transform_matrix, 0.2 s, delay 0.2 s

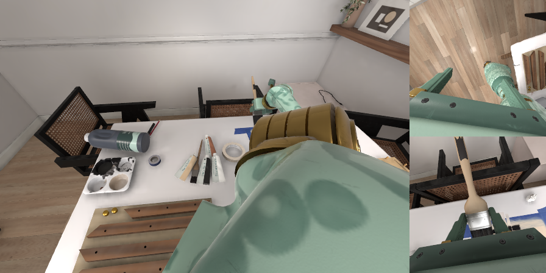R 199 -795 868, 38 -52 -77, -81 -59 0, 50. L 385 432 1182, 0 0 -100, 0 -100 0, 110. Base. Head -62 45. Camera 109 -71 1362, 33 -62 -71, -88 -47 0
right matrix: 0.452 -0.808 0.378 0.199 -0.619 -0.589 -0.519 -0.795 0.642 0.001 -0.767 0.868; gripper: 0.050
left matrix: 1.000 0.000 0.000 0.385 0.000 -1.000 0.001 0.432 0.000 -0.001 -1.000 1.182; gripper: 0.110
base: 0.000 0.000 0.000
head: -1.077 0.792

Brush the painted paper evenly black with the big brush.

right matrix: 0.473 -0.770 0.429 0.263 -0.577 -0.639 -0.509 -0.717 0.666 -0.007 -0.746 0.877; gripper: 0.040
head: -1.076 0.792
